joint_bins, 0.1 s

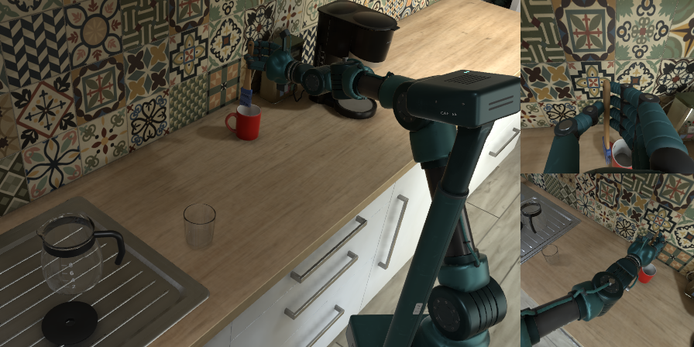R joints -24 31 83 -19 -17 82, 746 441 308, 73 67 -11, 67 -74 0, 5, tips 0 -13 144, 35 8 146, 12 10 147, -12 10 147, -35 10 147. Camera -798 612 1037, 80 -12 -59, -8 -99 9

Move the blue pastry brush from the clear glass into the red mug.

131 135 119 128 131 129 0 128 128 128 128 128 128 128 128 128 128 128 128 128 128 128
